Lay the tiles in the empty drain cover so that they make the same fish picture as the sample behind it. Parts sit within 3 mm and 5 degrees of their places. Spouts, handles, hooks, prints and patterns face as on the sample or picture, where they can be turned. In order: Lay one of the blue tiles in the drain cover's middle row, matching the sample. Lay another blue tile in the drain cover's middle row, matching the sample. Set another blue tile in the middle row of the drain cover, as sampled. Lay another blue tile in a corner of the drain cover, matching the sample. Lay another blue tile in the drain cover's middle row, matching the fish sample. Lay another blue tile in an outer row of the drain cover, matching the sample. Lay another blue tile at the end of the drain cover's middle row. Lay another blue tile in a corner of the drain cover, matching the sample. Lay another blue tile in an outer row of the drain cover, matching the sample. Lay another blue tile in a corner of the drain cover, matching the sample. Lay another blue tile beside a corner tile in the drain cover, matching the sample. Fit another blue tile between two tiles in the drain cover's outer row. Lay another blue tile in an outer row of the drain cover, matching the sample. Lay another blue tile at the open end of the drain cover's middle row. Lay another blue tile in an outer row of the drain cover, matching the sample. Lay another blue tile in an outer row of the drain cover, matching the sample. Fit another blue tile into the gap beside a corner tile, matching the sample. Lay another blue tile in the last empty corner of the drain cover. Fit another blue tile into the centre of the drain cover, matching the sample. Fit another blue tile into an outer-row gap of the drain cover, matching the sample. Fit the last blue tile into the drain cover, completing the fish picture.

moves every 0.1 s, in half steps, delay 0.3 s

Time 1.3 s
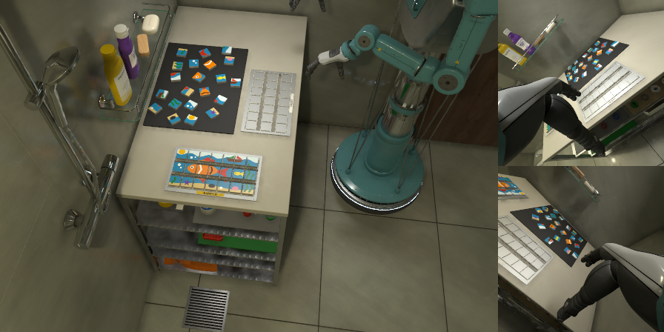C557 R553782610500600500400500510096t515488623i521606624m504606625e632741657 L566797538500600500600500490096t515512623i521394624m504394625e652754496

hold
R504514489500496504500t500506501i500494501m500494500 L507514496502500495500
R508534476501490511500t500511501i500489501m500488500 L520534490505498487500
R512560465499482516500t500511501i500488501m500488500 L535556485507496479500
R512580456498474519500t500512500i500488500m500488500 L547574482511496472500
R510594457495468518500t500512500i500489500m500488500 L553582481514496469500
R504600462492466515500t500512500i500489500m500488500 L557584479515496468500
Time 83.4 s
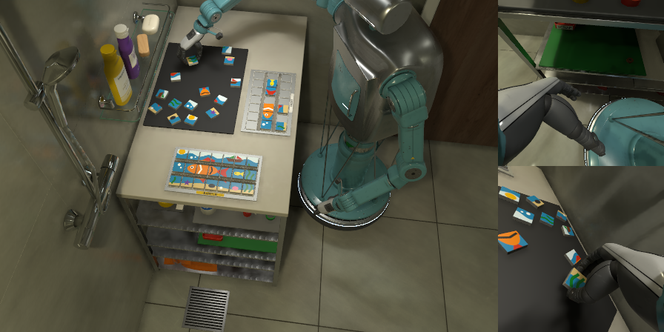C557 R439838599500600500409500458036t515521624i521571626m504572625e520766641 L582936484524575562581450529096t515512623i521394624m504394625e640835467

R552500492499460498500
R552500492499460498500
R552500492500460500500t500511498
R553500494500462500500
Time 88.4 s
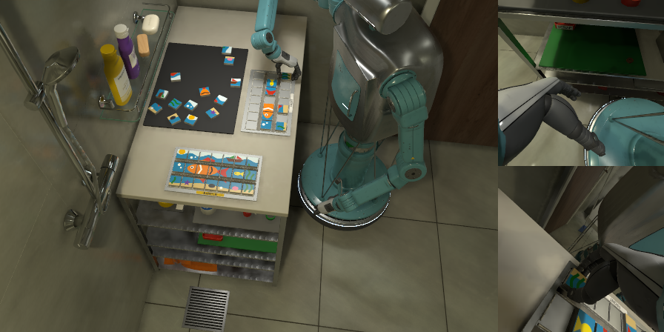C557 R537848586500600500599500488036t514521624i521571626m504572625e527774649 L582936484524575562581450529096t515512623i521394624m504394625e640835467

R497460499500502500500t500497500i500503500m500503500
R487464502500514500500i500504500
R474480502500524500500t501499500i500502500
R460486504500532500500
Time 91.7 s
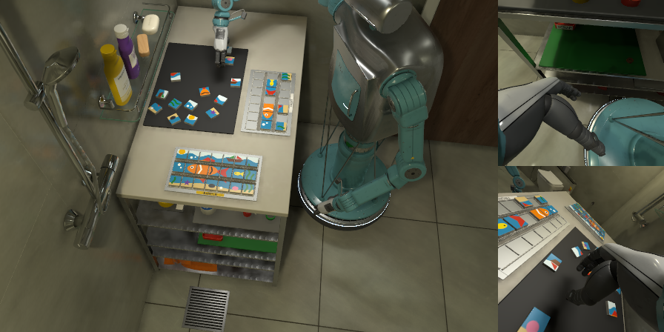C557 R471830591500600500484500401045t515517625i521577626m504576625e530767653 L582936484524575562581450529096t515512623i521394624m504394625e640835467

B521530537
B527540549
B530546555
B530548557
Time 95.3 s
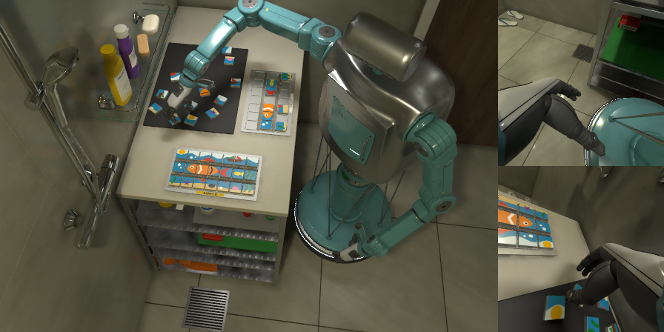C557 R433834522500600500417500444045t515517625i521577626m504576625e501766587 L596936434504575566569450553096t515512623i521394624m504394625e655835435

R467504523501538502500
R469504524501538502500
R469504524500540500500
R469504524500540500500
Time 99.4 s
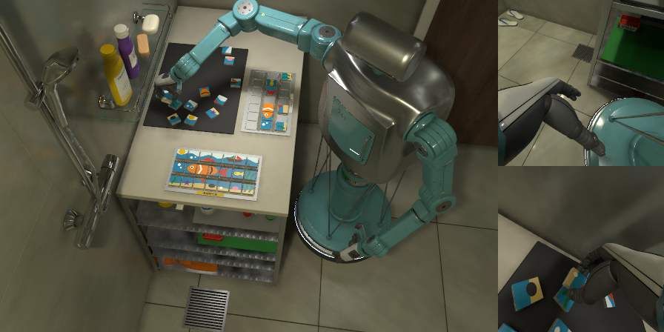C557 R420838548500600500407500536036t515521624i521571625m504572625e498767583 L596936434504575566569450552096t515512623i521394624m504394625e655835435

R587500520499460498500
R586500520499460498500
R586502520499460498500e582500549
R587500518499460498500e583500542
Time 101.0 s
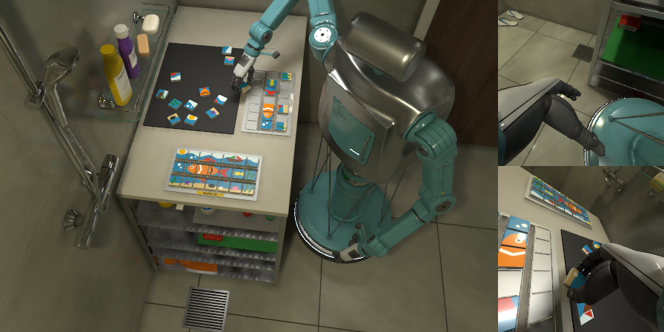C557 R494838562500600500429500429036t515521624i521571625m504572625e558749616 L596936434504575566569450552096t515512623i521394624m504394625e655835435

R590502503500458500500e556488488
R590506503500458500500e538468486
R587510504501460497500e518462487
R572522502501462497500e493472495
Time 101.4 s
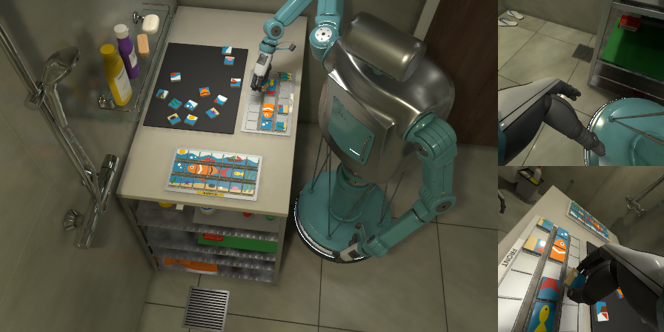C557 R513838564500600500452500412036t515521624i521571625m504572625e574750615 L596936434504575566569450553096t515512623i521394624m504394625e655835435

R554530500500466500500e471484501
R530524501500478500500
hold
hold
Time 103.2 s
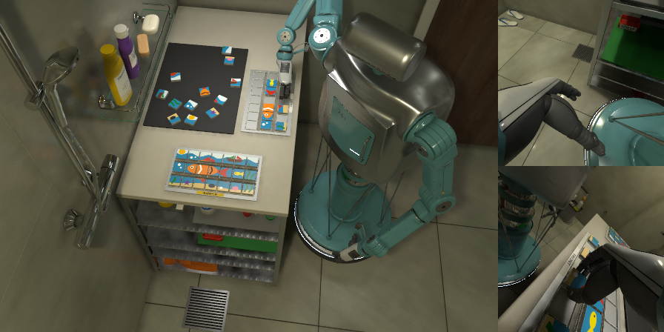C557 R534848564500600500488500401036t515521624i521571625m504572625e570745614 L596936434504575566569450552096t515512623i521394624m504394625e655835435

R498478501t500499500i500503500m500503500
R497460499t500498500
R478454495500504500500t500499500i500502500
R454458492500506500500t500499500i500502500m500501500
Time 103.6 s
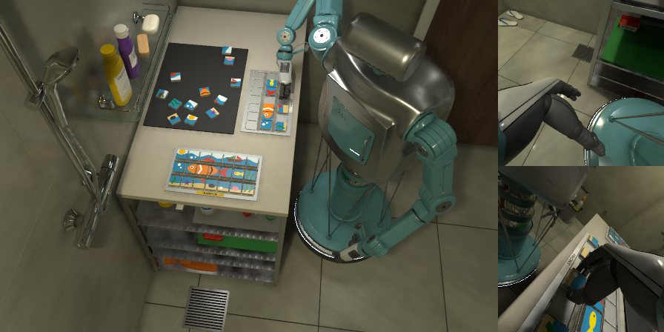C557 R534848564500600500488500401039t515519624i521573625m504574625e570745614 L596936434504575566569450553096t515512623i521394624m504394625e655835435

R425472488500508500500
R407484483500508500500
R399494476500510500500
R398498474500510500500
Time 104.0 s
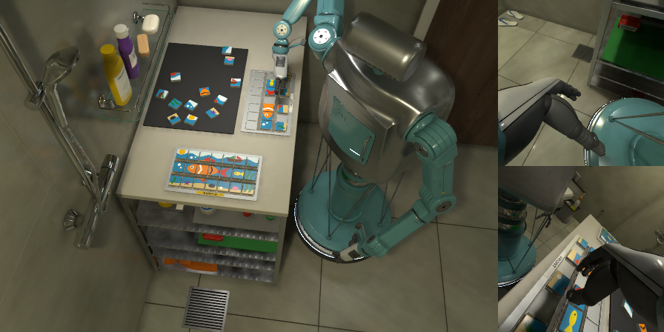C557 R527839563500600500485500401043t515518624i521576625m504575625e571740612 L596936434504575566569450552096t515512623i521394624m504394625e655835435

R400500473498510501500
R399500471499510503500e415518490
R400500469501508502500
R403500465500508500500
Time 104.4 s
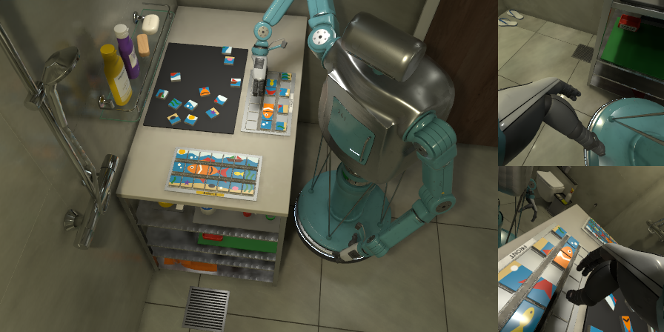C557 R506837558501600500478500402043t515518624i521576625m504576625e554742614 L596936434504575566569450552096t515512623i521394624m504394625e655835435

R402500463501510502500
R404500463501510502500
R405500460501510502500
R406500457499510503500
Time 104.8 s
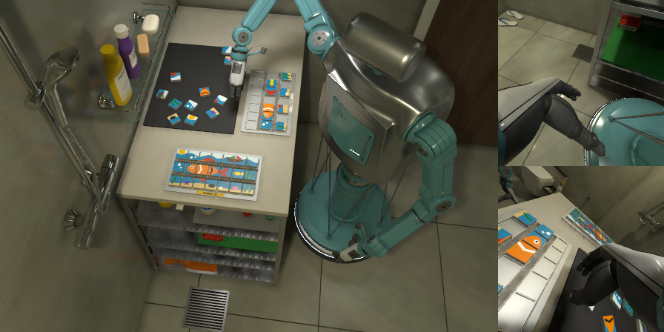C557 R485837551501600500472500404043t515518624i521576625m504576625e537747611 L596936434504575566569450552096t515512623i521394624m504394625e655835435

R406500454499508503500
R408502454500508500500
R409504451500510500500
R413510449501510502500
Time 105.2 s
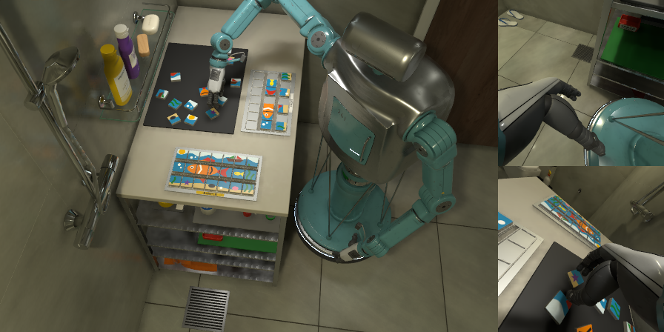C557 R465837542500600500465500406043t515518624i521576625m504576625e522756606 L596936434504575566569450552096t515512623i521394624m504394625e655835435

R427522456501508502500
R446530466501508502500
R472522483
R490508494
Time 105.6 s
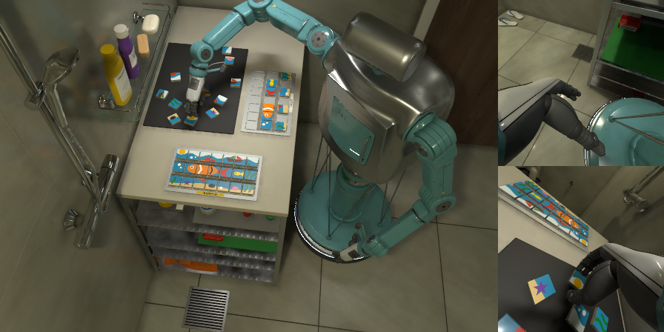C557 R446839532501600500459500409043t515518624i521576625m504576625e510769597 L596936434504575566569450553096t515512623i521394624m504394625e655835435

hold
hold
hold
hold
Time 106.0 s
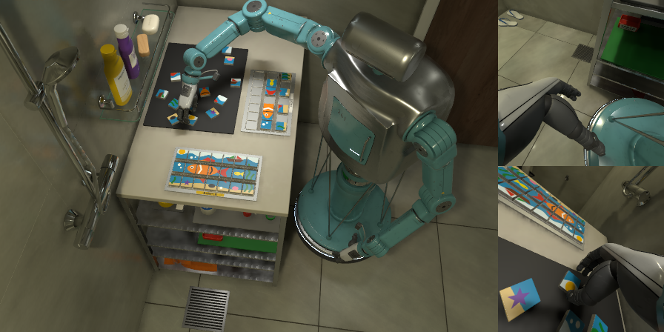C557 R441842529500600500457500410043t515518624i521576625m504576625e505775591 L596936434504575566569450552096t515512623i521394624m504394625e655835435

hold
R501500502
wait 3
R499512498t500498500i500502500m500503500
R499524498
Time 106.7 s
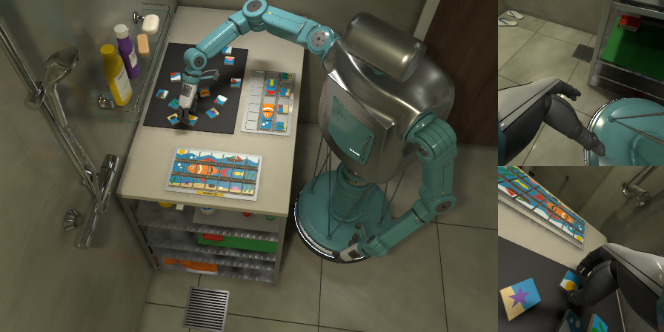C557 R441842529500600500457500410043t515518624i521576625m504576625e505775591 L596936434504575566569450552096t515512623i521394624m504394625e655835435

R499528498
R499522498
R500512500
hold
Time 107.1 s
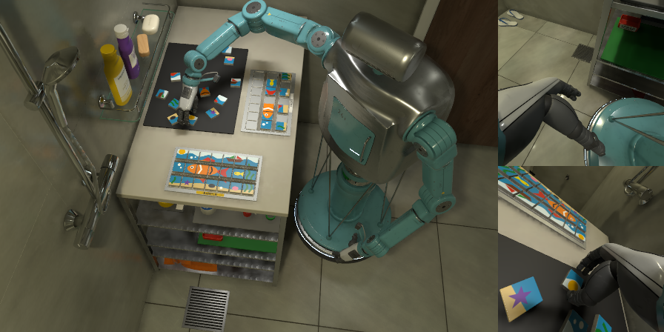C557 R441846529500600500457500410047t515516624i521578625m504578625e505776590 L596936434504575566569450552096t515512623i521394624m504394625e655835435

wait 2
Rt500505500i500495500m500495500
Rm500490500
Rt500505500i500495500
Rt500504500i500495500m500496500
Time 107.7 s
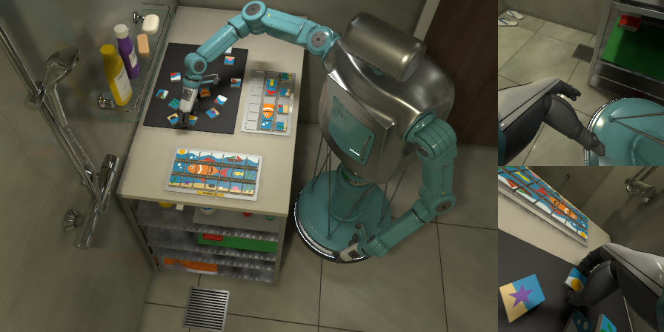C557 R441848528500600500457500410047t515516624i521578625m504579625e504777590 L596936434504575566569450552096t515512623i521394624m504394625e655835435

Rt500499500i500495500m500502500
Rt500502500i500499500m501499500
R500502500t501506499i500498499m501497499
Rt501512498i500496499m500496499
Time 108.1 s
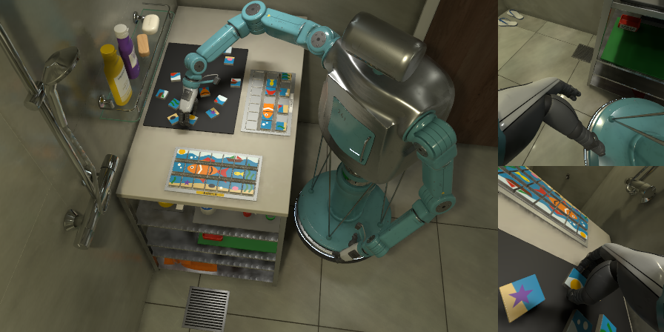C557 R441848528500600500457500410038t515519624i521572625m504571625e504777590 L596936434504575566569450552096t515512623i521394624m504394625e655835435

hold
R499498498i499494499m500496499
R499488498
R500472500
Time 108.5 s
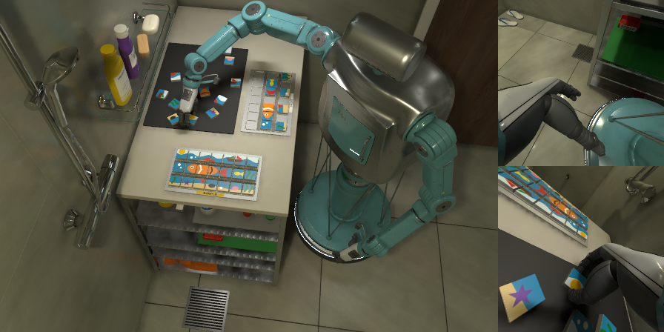C557 R441848529500600500457500410036t515520624i521571625m504571625e504777590 L596936434504575566569450552096t515512623i521394624m504394625e655835435

R507460501500494500500i500494499
R515458499498480501500
R523466498498470501500
R534478497500464500500
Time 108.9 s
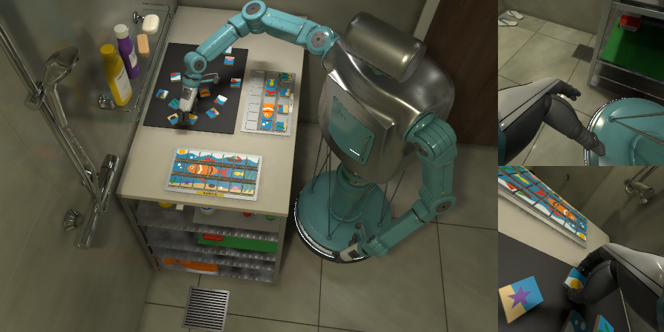C557 R441845528500600500457500410036t515520624i521571625m504571625e505776590 L596936434504575566569450552096t515512623i521394624m504394625e655835435

R541488498502462499500
R543494497500462500500
R543498497499462498500
R543500497499462498500
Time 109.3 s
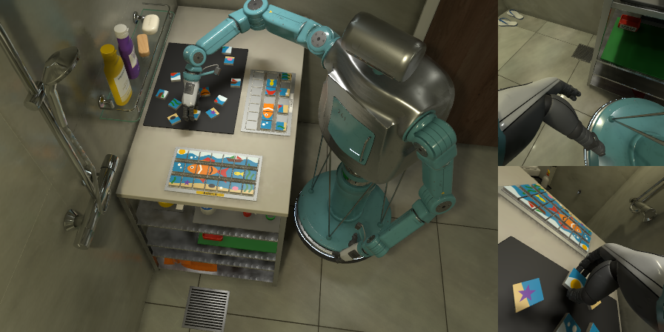C557 R446838528500600500475500403036t515520624i521571625m504571625e506774592 L596936434504575566569450552096t515512623i521394624m504394625e655835435

R543502497500462500500
R543502497500462500500
R543500497500462500500
R540500496500464500500
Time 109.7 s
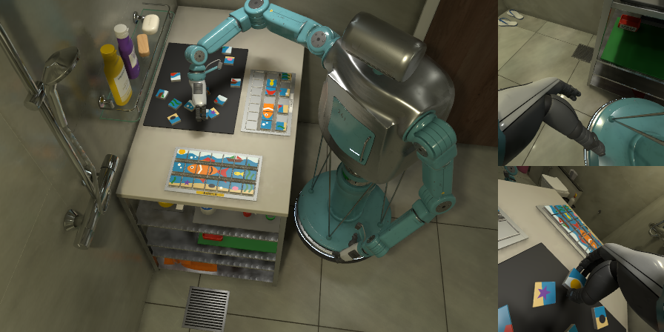C557 R455838527500600500502500400036t515520624i521571625m504571625e506773593 L596936434504575566569450552096t515512623i521394624m504394625e655835435

R543500497502464499500
R543500497501462497500
R543500497499462498500
R543500497500462500500e496496495
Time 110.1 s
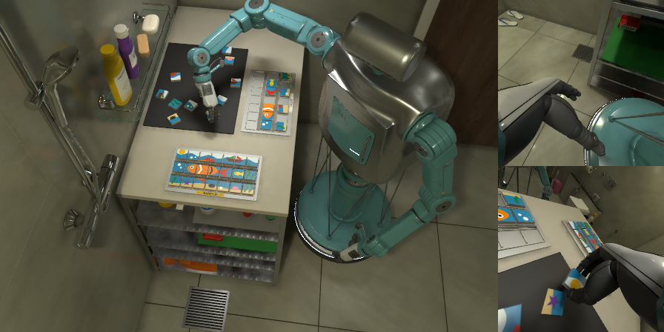C557 R464838527499600500529500404036t515520624i521571625m504571625e507774593 L596936434504575566569450552096t515512623i521394624m504394625e655835435

R543500497500462500500
R540498496500462500500
R543500497502462499500
R543500497500462500500
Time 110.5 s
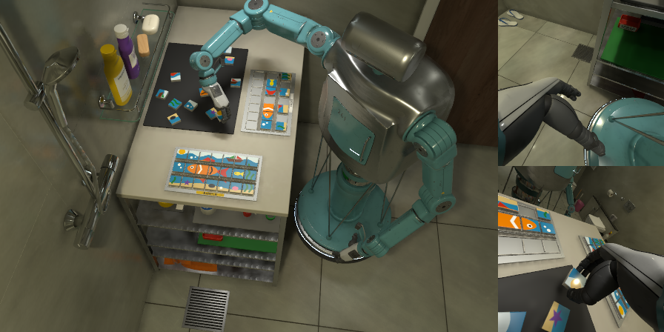C557 R473838526500600500555500416036t515520624i521571625m504571625e506774592 L596936434504575566569450553096t515512623i521394624m504394625e655835435

R543500497499464498500
R543500497499464498500
R542500495500462500500
R542500495500462500500
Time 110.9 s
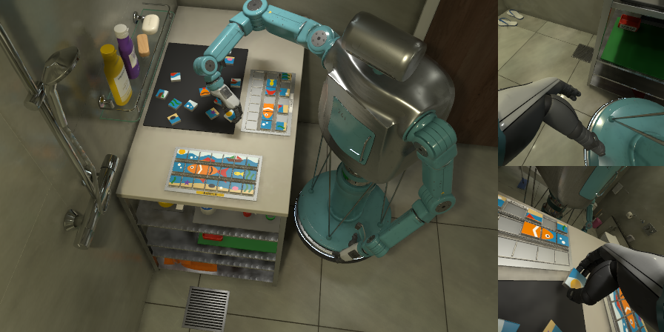C557 R482838525499600500576500435036t515520624i521571625m504571625e505774591 L596936434504575566569450552096t515512623i521394624m504394625e655835435

R543502497502462499500
R541506498502462499500
R538514497500464500500
R532528498500466500500
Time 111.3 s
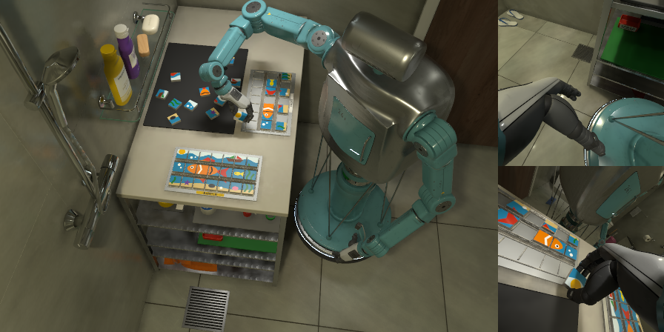C557 R491838525500600499591500458036t515520624i521571625m504571625e504776590 L596936434504575566569450552096t515512623i521394624m504394625e655835435

R521528498499474498500
hold
R500504500500498500500
R500500500
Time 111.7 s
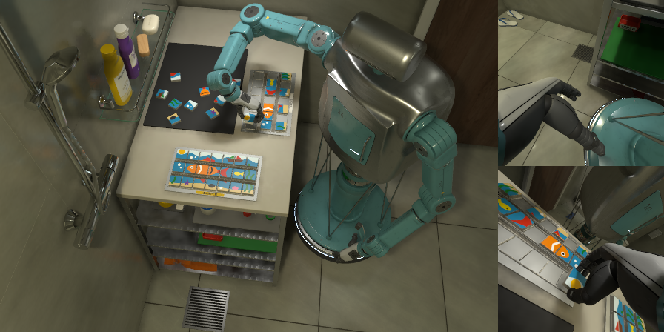C557 R499841524500600500599500483036t515520624i521571625m504571625e503779587 L596936434504575566569450552096t515512623i521394624m504394625e655835435

hold
R500500500
R500510500500498500500
R500520500500494500500
R502524499
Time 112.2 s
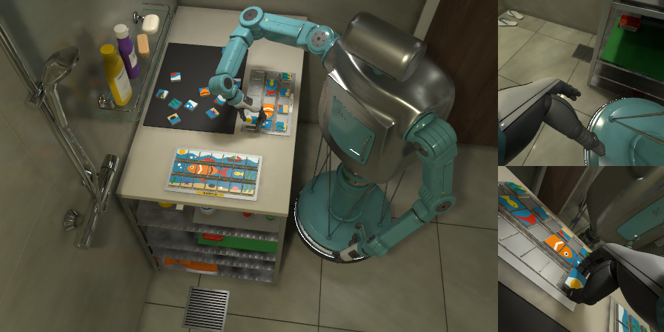C557 R500843524500600500599500488036t515520624i521571625m504571625e502780586 L596936434504575566569450552096t515512623i521394624m504394625e655835435

R500522500
R500514500
hold
hold
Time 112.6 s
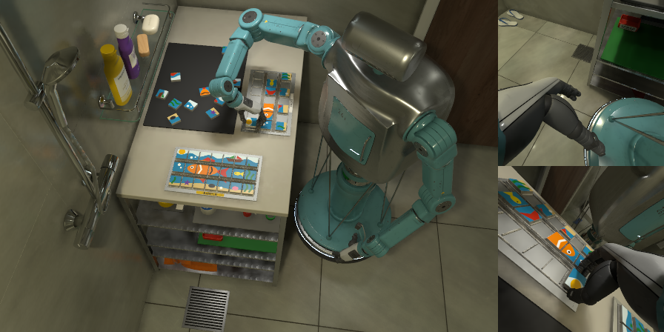C557 R500846524500600500600500491036t515520624i521571625m504571625e502782585 L596936434504575566569450552096t515512623i521394624m504394625e655835435

R500502500t500505500i500497500m500498500
R500504500t500501500i500500501m500501500
Rt500499500i500501500
R500498500t500499500i500502500m500502500
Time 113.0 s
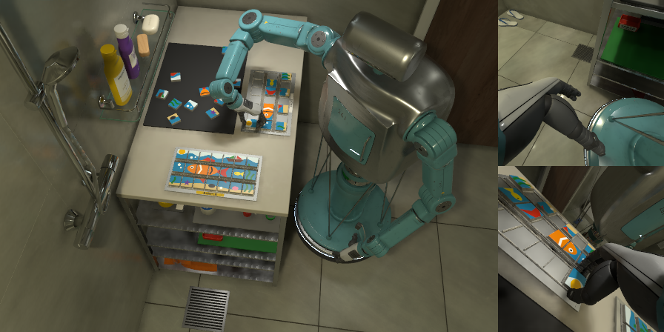C557 R500848524501600500600499491036t515520624i521571625m504571625e502783584 L596936434504575566569450552096t515512623i521394624m504394625e655835435

R500480500t500498500i500502499m500503500
R498460501501502502500i500502500
R491454504501514502500i500503500m500503500
R482460509500526500500
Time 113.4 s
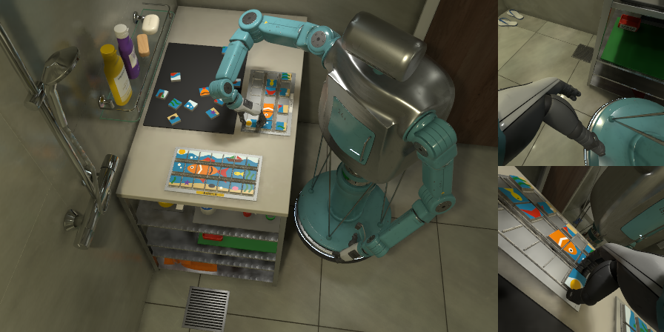C557 R500848524501600500600499491039t515518624i521573626m504572625e502783584 L596936434504575566569450552096t515512623i521394624m504394625e655835435

R470472512500534500500
R462482514500536500500
R461492515500538500500
R459498516500538500500
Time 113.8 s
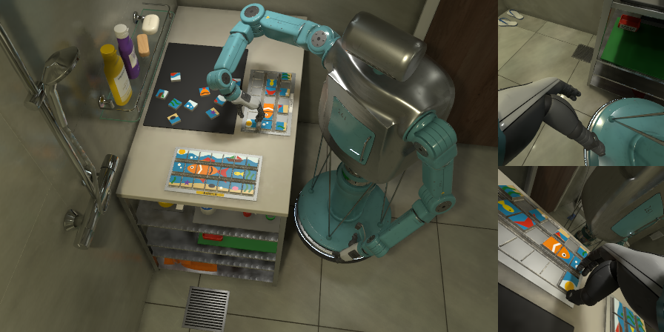C557 R497839525500600500598500479043t515517624i521576626m504576625e503778587 L596936434504575566569450552096t515512623i521394624m504394625e655835435

R459500516500538500500
R459500516500538500500
R459500516500538500500
R459500516500538500500
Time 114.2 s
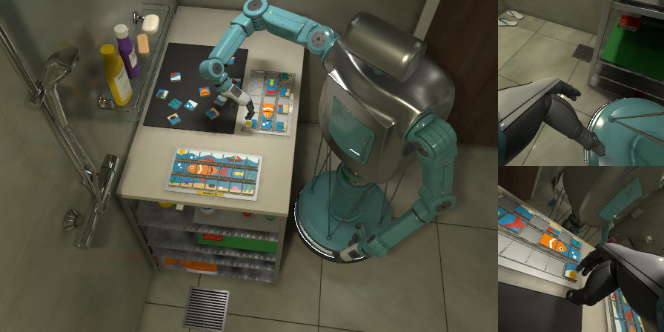C557 R489837528500600500588500453044t515517624i521576626m504576625e505775591 L596936434504575566569450552096t515512623i521394624m504394625e655835435

R459500516500538500500
R461500515500538500500
R460502518501538502500
R459500516501538502500
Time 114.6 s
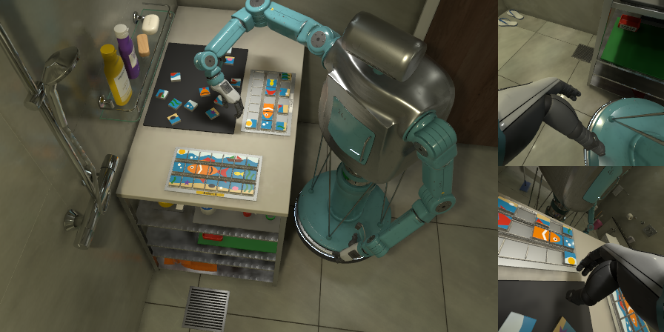C557 R480837532500600500572500430044t515517624i521576626m504576625e507772594 L596936434504575566569450552096t515512623i521394624m504394625e655835435

R461500515500536500500
R459500516500538500500
R460500518500538500500
R461500515500538500500
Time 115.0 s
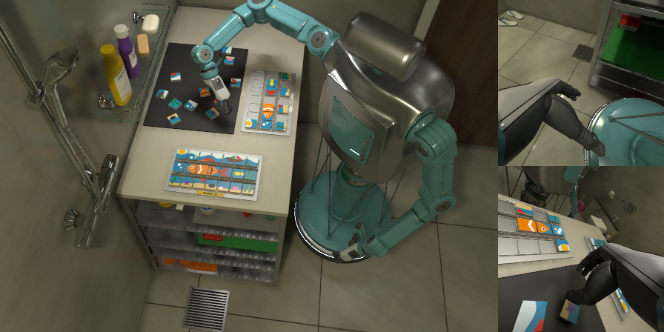C557 R472837535500600500550500413044t515517624i521576626m504576625e509770596 L596936434504575566569450552096t515512623i521394624m504394625e655835435

R461500515499538503500
R459500516499538503500
R460500518500536500500
R459500516500536500500
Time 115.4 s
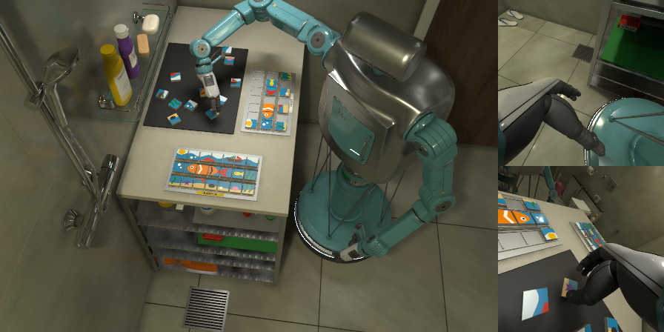C557 R463837538501600500524500403044t515517624i521576626m504576625e510769597 L596936434504575566569450552096t515512623i521394624m504394625e655835435

R459500516500538500500
R461500515500538500500
R461500515501538502500
R459500516501538502500
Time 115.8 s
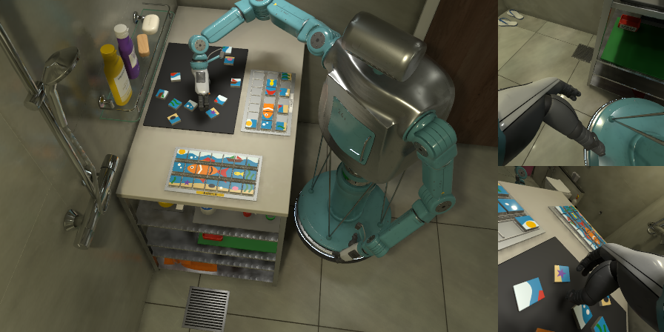C557 R454837542500600500496500400044t515517624i521576626m504576625e511768598 L596936434504575566569450552096t515512623i521394624m504394625e655835435

R459504516500538500500
R461510515500538500500
R468522511501534502500
R476532510501530502500
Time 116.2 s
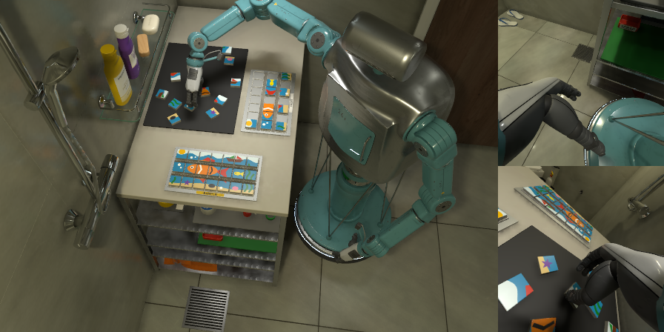C557 R446837545500600500469500405044t515517624i521576626m504576625e511767598 L596936434504575566569450552096t515512623i521394624m504394625e655835435

R487524506500520500500
hold
R500500500
hold
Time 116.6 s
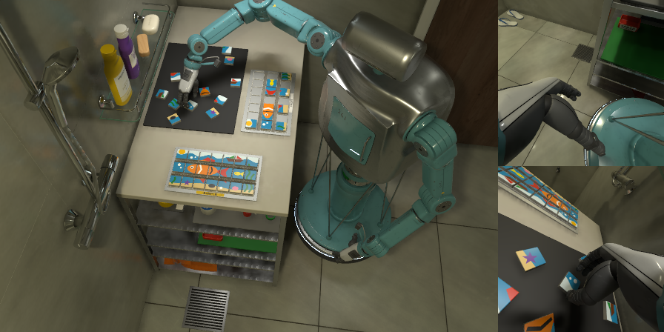C557 R440842547500600500447500415044t515517624i521576626m504576625e510769597 L596936434504575566569450552096t515512623i521394624m504394625e655835435

hold
R499512498t500498500i500502500m500503500
R498522496
R500526496
R499522498
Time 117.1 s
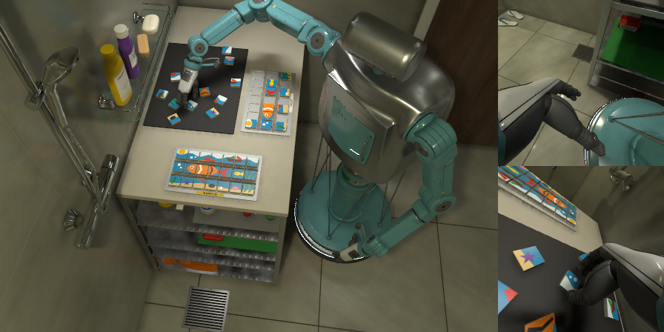C557 R439843547500600500446500416044t515517624i521576626m504576625e510769597 L596936434504575566569450552096t515512623i521394624m504394625e655835435

hold
R501504502
hold
hold
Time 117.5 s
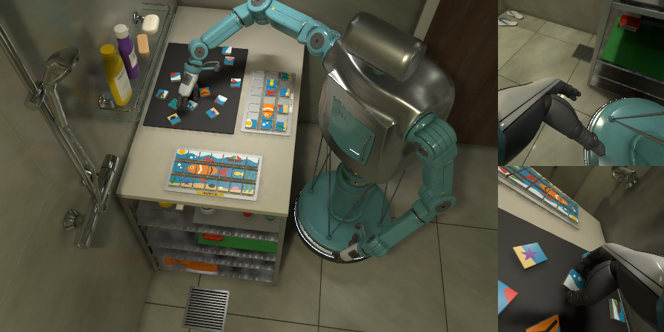C557 R439847547500600500446500416048t515516624i521578625m504579625e509772596 L596936434504575566569450552096t515512623i521394624m504394625e655835435

hold
R500502500t500506500i500495500m500495500
Rm500490500
Ri500495500
R499496498t500504500i500495500m500496500
R499480498t500502500i500499500m500501500
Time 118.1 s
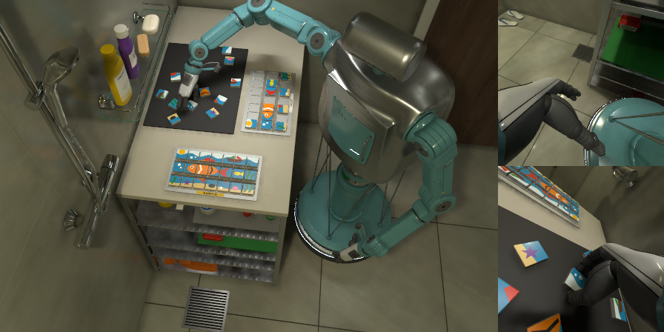C557 R439848547500600500446500416043t515518624i521576626m504576625e509772596 L596936434504575566569450552096t515512623i521394624m504394625e655835435

R502464499500498500500t501506499i500497499m500500499
R511458499500486500500t501510498i500495499m500498499
R521460497500474500500t501511498i500494499m500496499
R530472494500464500500i499493499m500495499
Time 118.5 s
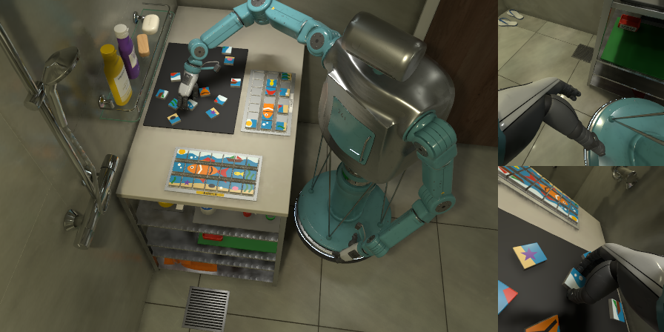C557 R439845547500600500446500416038t515520625i521572626m504573625e510772596 L596936434504575566569450552096t515512623i521394624m504394625e655835435

R540482491500460500500
R545492491500460500500t500510498
R545498491500460500500
R545500491499460498500
